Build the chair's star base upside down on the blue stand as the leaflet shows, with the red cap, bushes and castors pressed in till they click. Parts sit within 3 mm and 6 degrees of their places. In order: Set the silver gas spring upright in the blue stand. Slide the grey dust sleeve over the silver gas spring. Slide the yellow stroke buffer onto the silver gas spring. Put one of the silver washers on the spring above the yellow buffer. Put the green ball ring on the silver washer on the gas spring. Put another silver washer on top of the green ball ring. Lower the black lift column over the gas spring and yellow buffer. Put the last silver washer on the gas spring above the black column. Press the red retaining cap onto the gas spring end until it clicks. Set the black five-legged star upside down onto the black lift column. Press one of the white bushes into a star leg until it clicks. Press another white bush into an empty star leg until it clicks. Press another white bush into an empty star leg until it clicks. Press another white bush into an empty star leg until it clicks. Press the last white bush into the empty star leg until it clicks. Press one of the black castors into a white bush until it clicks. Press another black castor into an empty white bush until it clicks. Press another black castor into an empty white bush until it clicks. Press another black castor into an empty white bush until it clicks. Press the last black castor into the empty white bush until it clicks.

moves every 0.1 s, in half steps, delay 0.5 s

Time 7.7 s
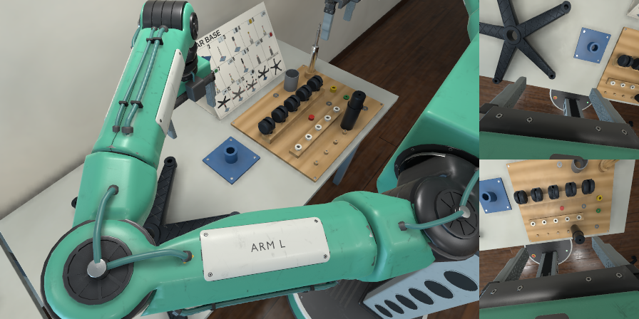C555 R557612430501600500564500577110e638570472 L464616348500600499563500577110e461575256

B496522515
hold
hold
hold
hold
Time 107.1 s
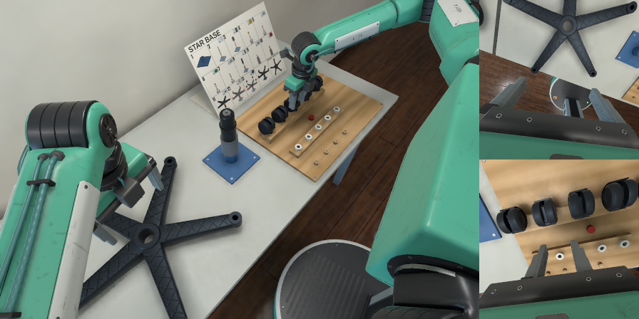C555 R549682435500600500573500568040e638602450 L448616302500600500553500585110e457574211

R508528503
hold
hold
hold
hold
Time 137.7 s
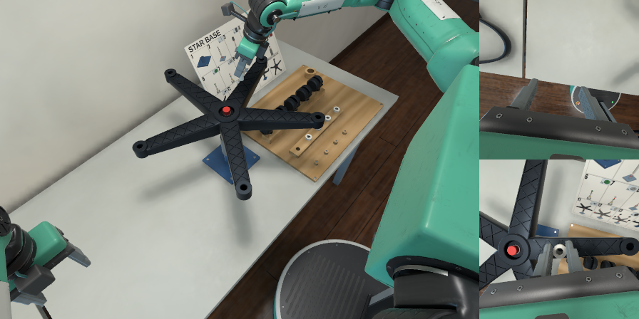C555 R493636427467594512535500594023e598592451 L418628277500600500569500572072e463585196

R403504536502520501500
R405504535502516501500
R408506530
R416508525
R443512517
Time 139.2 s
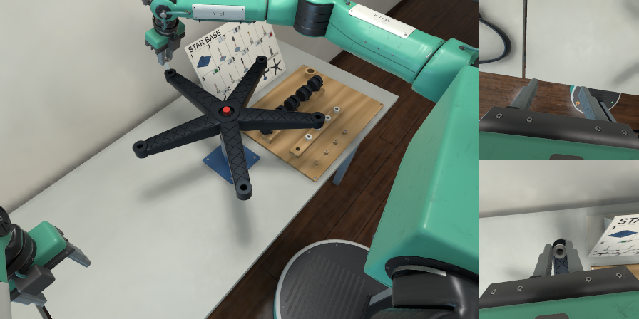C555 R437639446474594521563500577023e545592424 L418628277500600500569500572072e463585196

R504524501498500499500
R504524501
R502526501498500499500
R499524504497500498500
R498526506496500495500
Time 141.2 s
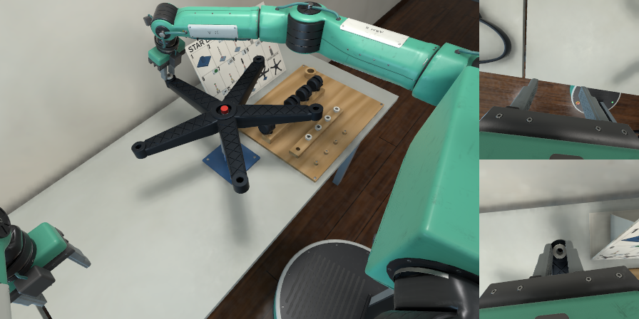C555 R436655447478596519563499578023e540599418 L418628276500600500569500572072e463585196

R507470493506500506500
R505484496
R506490499
hold
hold
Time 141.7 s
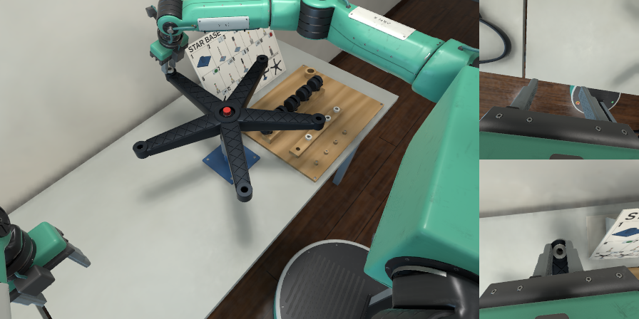C555 R439645445471592526564498577023e548594427 L419628276500600500569500572072e463585196

R498510503498498496500
R493524507496498495500
R492534509494498494500
R494532508495500497513
R498518503497500498500
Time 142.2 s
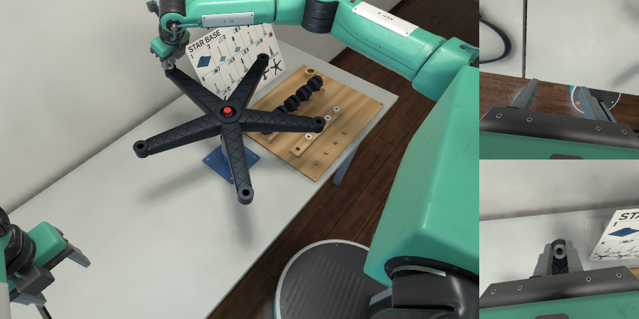C555 R439642444469591528564498577023e550593428 L418628277500600500569500572072e463585196

R503504502
R504500501
R504498501
R508486498
R518472498500500500504
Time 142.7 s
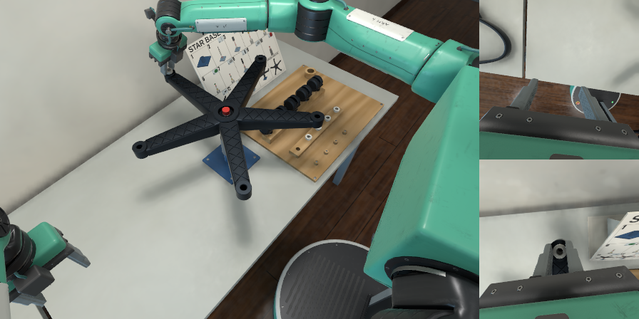C555 R437649446473593523563499578036e545596424 L418628277500600500569500572072e463585196

R546470492
R577476486
R599482482
R610482480498500499500
R611484478
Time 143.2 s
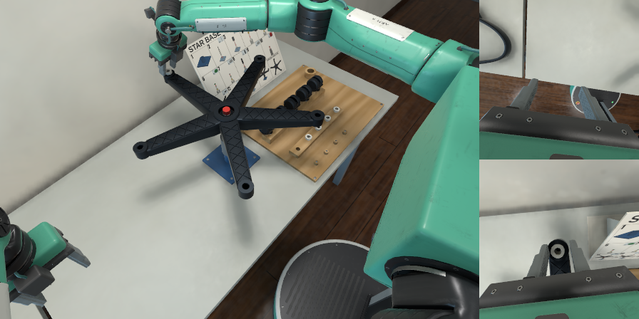C555 R438646445473593524563498578040e547595426 L418628277500600500569500572072e463585196

R614486477497502498500
R615492479496504495500
R617496480493504493500
R617500480491506492500
R614504480491506492500
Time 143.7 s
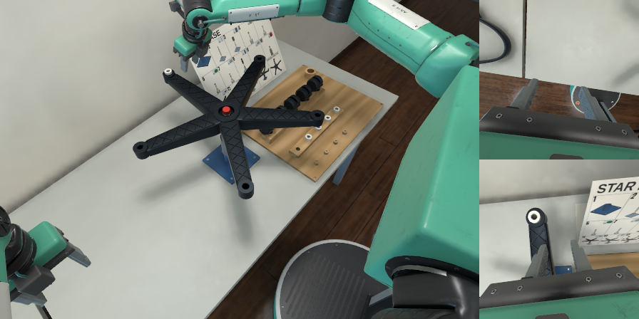C555 R459641441472593524563498578040e564592439 L419628277500600500569500572072e463585196

R614514480491506492500
R613524482491506492500
R610534482494506491500e580508510
R606546482494506491500
R599556482493504493500
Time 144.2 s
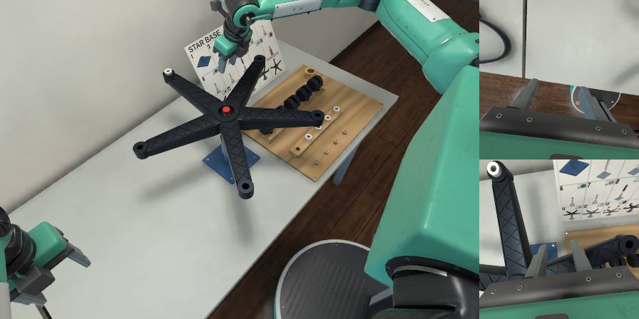C555 R489640436477595521566499575040e589591449 L418628277500600500569500572072e463585196

R593568483494504494500
R587574486494504494500
R579580486494504494500
R574584482495504497500
R570586477495504497500
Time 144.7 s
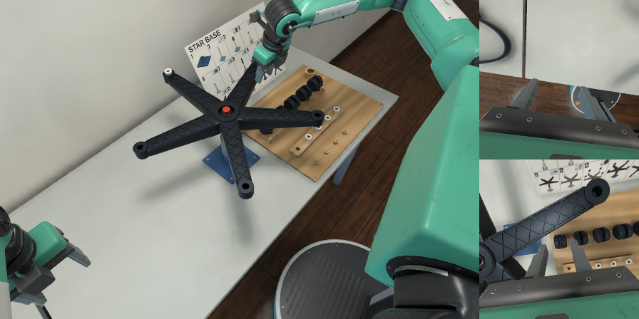C555 R520650430485597516570499572040e615595453 L419628277500600500569500572072e463585196

R568584473496502495500
R566586470498502496500e529518493
R561586466498502499500e522518493
R552582465e515518496
R541566472
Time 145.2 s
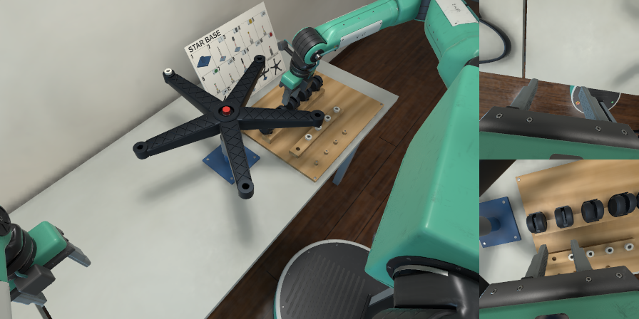C555 R540672426489599513572499569040e632602451 L419628277500600500569500572072e463585196

R525546481
R512526489
hold
hold
hold
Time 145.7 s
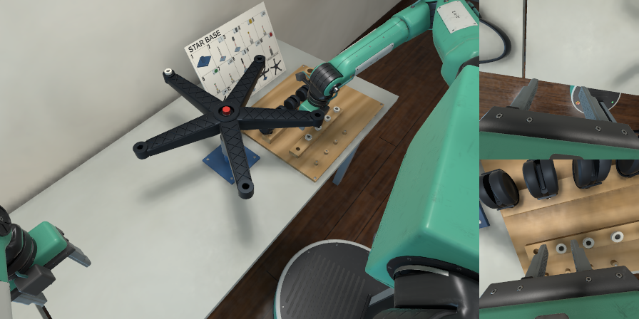C555 R554693418491599512573499568040e638607449 L419628277500600500569500572072e463585196

hold
hold
R500498500
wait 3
R502516497498500499500
R503532492
R502532494
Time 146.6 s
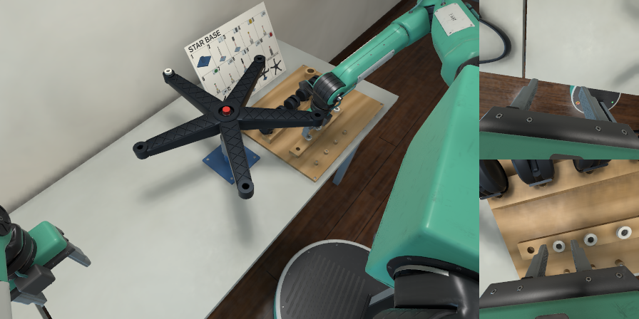C555 R556697417491599512573499568040e637608449 L419628277500600500569500572072e463585196

R502522497
R503510499
hold
hold
R501500498500500500460
hold
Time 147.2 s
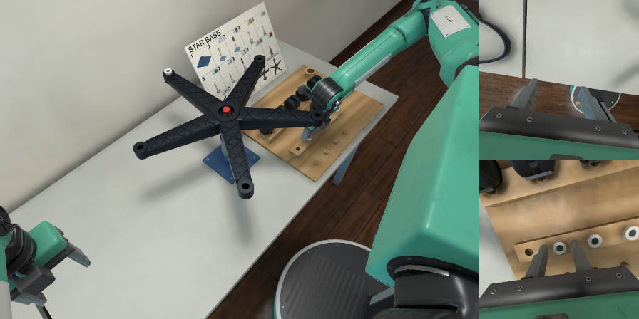C555 R556702416492599511573499568040e635610450 L418628277500600500569500572072e463585196

hold
hold
hold
hold
R503486499
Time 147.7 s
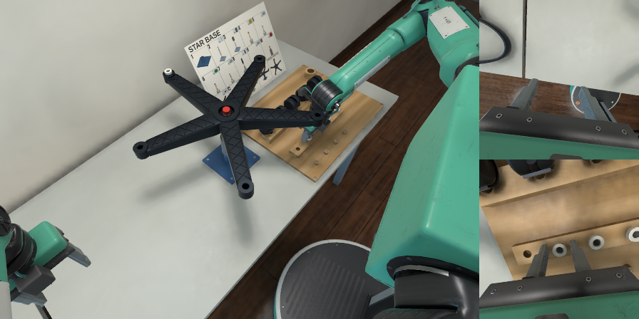C555 R556703416492599511573499568023e635611450 L419628277500600500569500572072e463585196

R503474499
R501464498
R499458502
R492454509500494500500
R483450515500490500500
R466438523500490500500
R451424527500492500500
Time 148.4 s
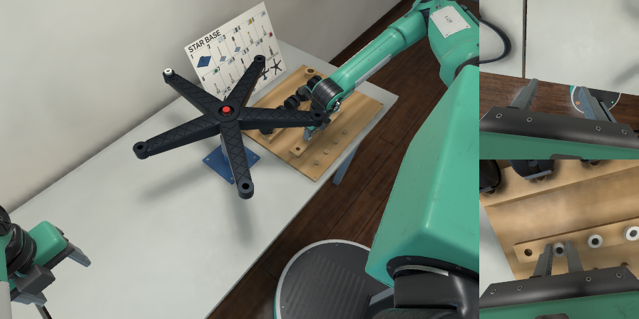C555 R556700416492599511573499568023e637609449 L419628277500600500569500572072e463585196

R438418521500500500500e455478510
R431422514500506500500e439478512
R427422504500508500500e426478510
R426422496500508500500
R425424486500500500500
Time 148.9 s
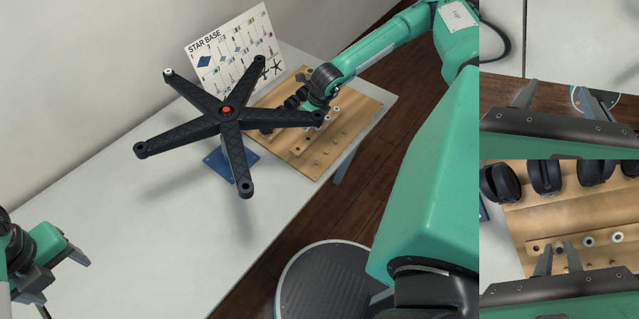C555 R552688419491599510569499572023e637606450 L419628277500600500569500572072e463585196

R426428477502490501500
R428428471502482501500
R428428464500478500500
R428430459500478500500
R426434456500478500500
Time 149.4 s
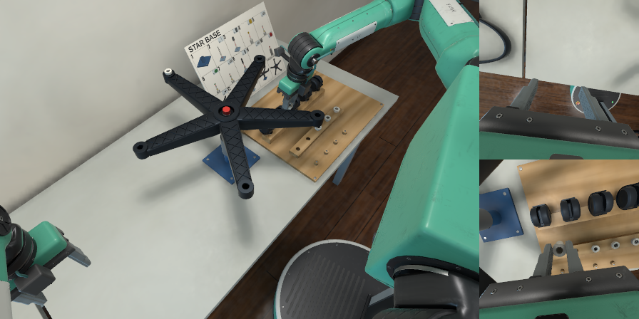C555 R533667422492599510572499570023e622600452 L418628277500600500569500572072e463585196

R423442453500478500500
R421450452500480500500e409470475
R417460452500484500500
R412468451500488500500
R411478450500492500500
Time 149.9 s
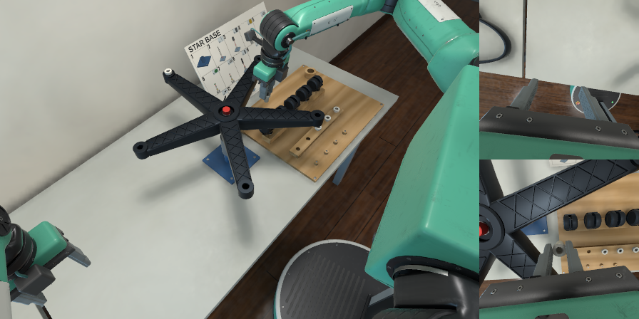C555 R513648414491599509560499580023e601594452 L418628277500600500569500572072e463585196

R408486451501492503500
R408494451501492503500
R408498451501494503500
R406502449499494502500
R407504452499492502500
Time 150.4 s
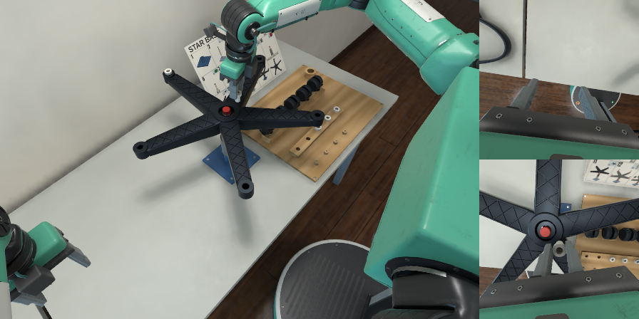C555 R489636400491599507546498589023e571587442 L418628277500600500569500572072e463585196

R407506452502492501500
R409506453502494501500
R409506453501494503500
R409506453501494503500
R412504456501494503500
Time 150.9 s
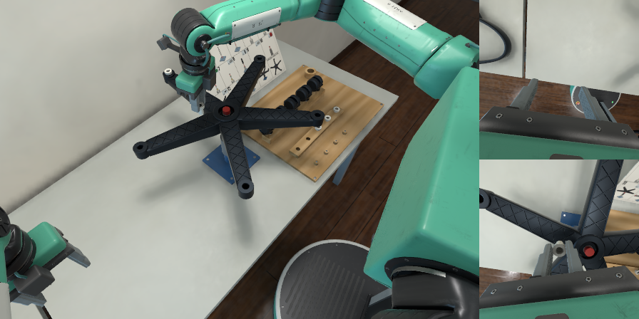C555 R463635387490599505540499592023e548587426 L418628276500600500569500572072e463585196

R420506461501494503500
R444508472
R471510486501498503500
R489506498
hold
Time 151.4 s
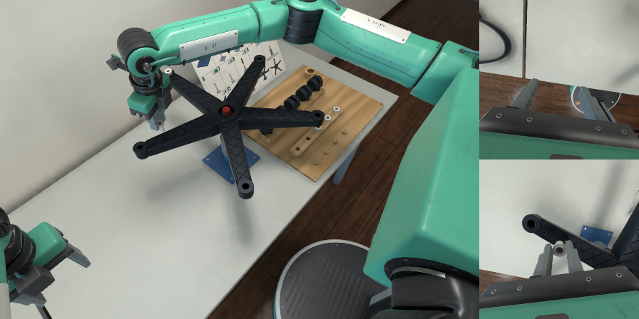C555 R438637374490599505534499594023e528588402 L418628277500600500569500572072e463585196

R503500502500500500500
hold
hold
hold
R504496501
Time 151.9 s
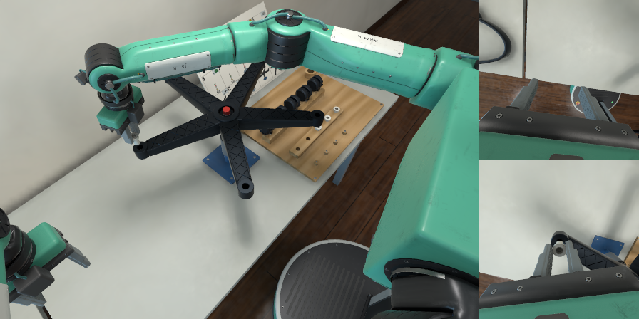C555 R427640368489599505532499595023e523589391 L418628276500600500569500572072e463585196

R506496502
R506496502
R506496502
hold
hold
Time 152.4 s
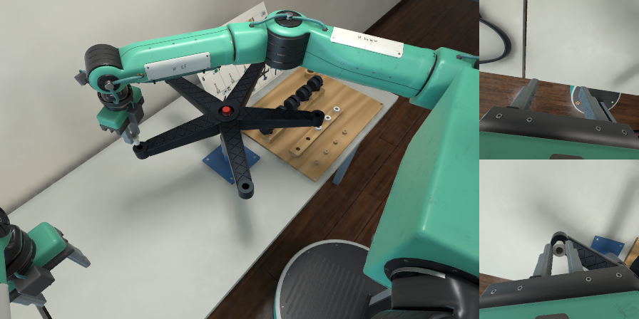C555 R427640368490599505532499595023e523589390 L418628276500600500569500572072e463585196

hold
R504502498
R505506496501500498500
R505514496
R506520499
R504524501
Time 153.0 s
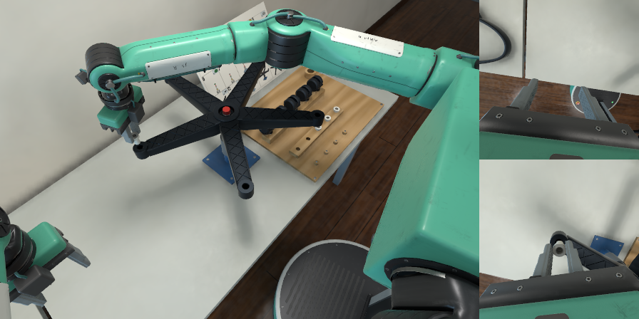C555 R427639368490599505532499595023e523589391 L418628277500600500569500572072e463585196

R503524502
R503524499
R501524498501500498500
R499524497503500495500
R499524497504500493500
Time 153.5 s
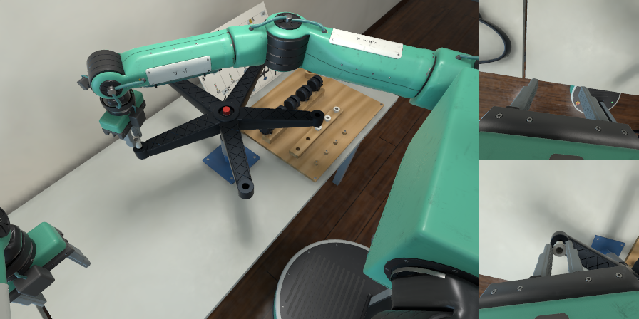C555 R427644368490599505532498595023e523591390 L418628276500600500569500572072e463585196

R498524496504500493500
R497526498503500495500
R502534501502500497500
R504536501
R506532502501500498500
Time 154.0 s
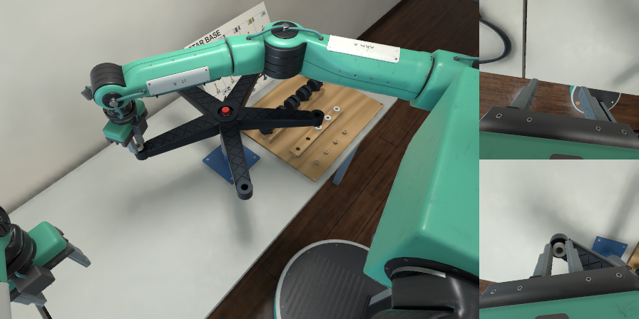C555 R427651367494600507532495595023e521595386 L418628276500600500569500572072e463585196

hold
hold
R506524506
R507504504499500502500
R508484506497500505500
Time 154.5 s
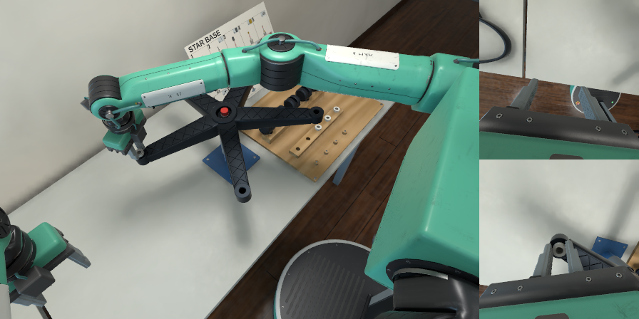C555 R426655366496600509531493595023e519597381 L419628276500600500569500572072e463585196

R512470508493500510500
R514460507491500513500
R521452509493500514500
R521452509493500514500
R514458507493500510500
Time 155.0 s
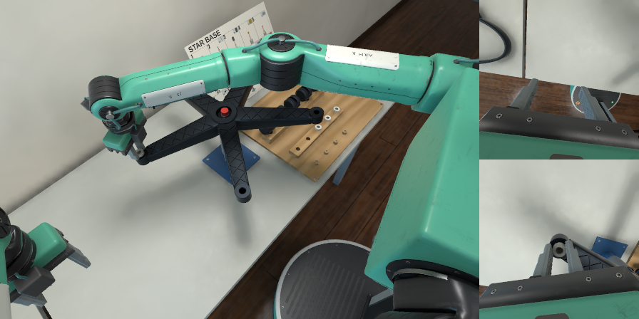C555 R426654367495600509531493595023e520597384 L418628277500600500569500572072e463585197

R511470505497500505500
R509482501501500503500
R506488502
hold
hold
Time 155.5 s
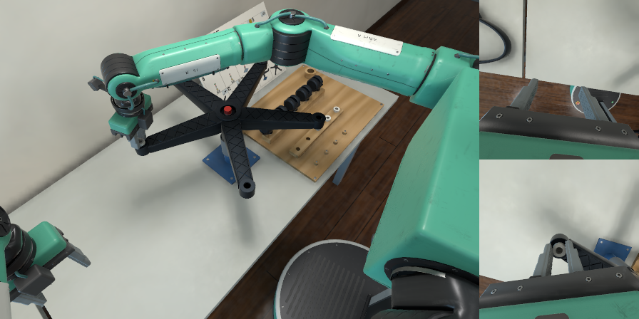C555 R429644369483598501532504595023e527592399 L419628277500600500569500572072e463585196

R500508500503500495500 Le497488505
R494524498507500490500
R492534497508500488500
R492534497507502490513
R496518499
R502504501503500499500
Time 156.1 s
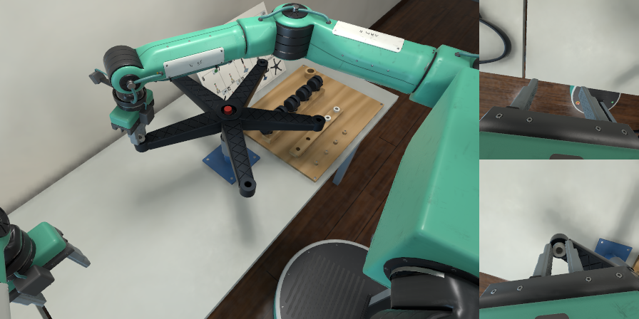C555 R429642369481598501532505595023e527591400 L418628277500600500569500572072e463584196

hold
R504494501
R506476502
R514454504500502500504
R544448517498504499500
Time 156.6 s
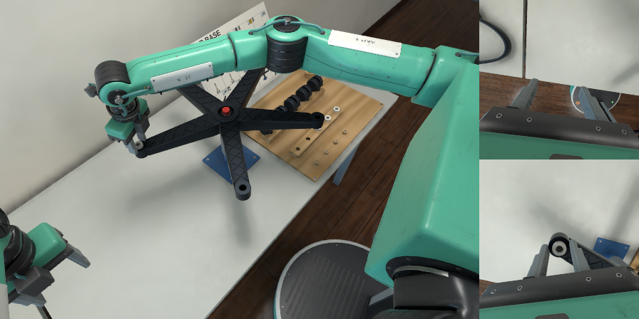C555 R427649368489599505533499595036e523593392 L418628276500600500569500572072e463584196

R574456530498506499500
R595472542498508499500
R604486543497508498500
R606496542498508496500
R608502543498508496500
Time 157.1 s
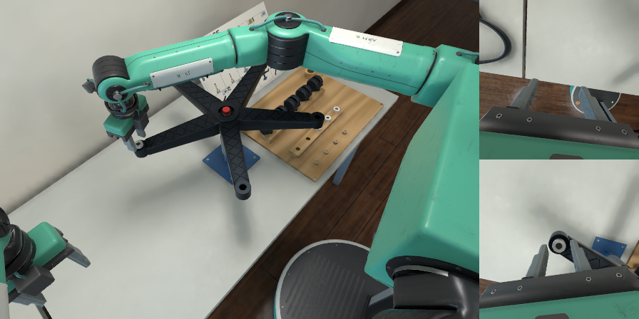C555 R429643369489599506533498594040e525589396 L418628276500600500569500572072e463584196

R608504543499508497500
R608506543498508496500
R610506545498510496500
R607506545497510498500
R605504544497508498500
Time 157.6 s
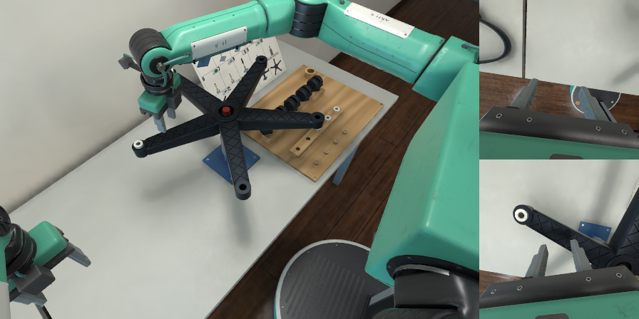C555 R454638379491599506540499592040e543587422 L418628277500600500569500572072e463584196

R608506543498508496500
R608506543499508497500
R608506543499508497500
R605504544498508496500
R607504545498508496500e605504530
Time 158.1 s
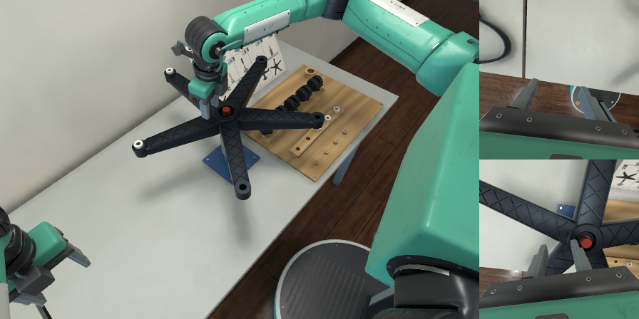C555 R481639391492600505547500588040e566588439 L418628277500600500569500572072e463584196

R605504544498508496500e607504523
R605504541499508497500e607506516
R605506541499508497500e615510512
R605506544498508499500e619508502
R604506543497508498500
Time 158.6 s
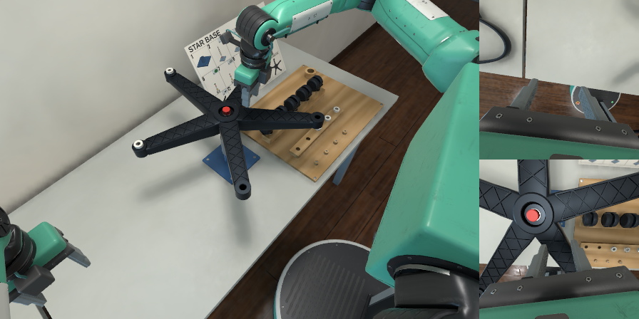C555 R506641401494600505552499585040e587590448 L418628277500600500569500572072e463584196

R604510543498508496500
R600522541499508497500
R595536537499508497500
R586556533499508497500
R572574529499508497500
